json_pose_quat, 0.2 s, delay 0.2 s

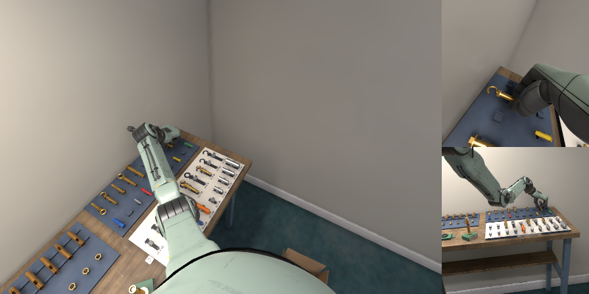R 687 449 30, 11 17 -98, 96 -29 5, 0, tips 19 42 148, 22 69 150, 8 52 85, -13 48 75. Base. Camera 105 21 790, 63 18 -76, 27 -96 0
{"arm": {"position": [0.687, 0.449, 0.030], "rotation": [0.038, -0.798, -0.594, -0.094], "gripper": 0.000, "thumb": [0.019, 0.042, 0.148], "index": [0.022, 0.069, 0.150], "middle": [0.008, 0.052, 0.085], "ring": [-0.013, 0.048, 0.075]}, "base": [0.000, 0.000, 0.000]}

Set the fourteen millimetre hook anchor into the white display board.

{"arm": {"position": [0.687, 0.423, 0.065], "rotation": [0.042, -0.798, -0.594, -0.096], "thumb": [0.021, 0.056, 0.144], "index": [0.023, 0.054, 0.144], "middle": [0.008, 0.052, 0.080], "ring": [-0.013, 0.049, 0.071]}}
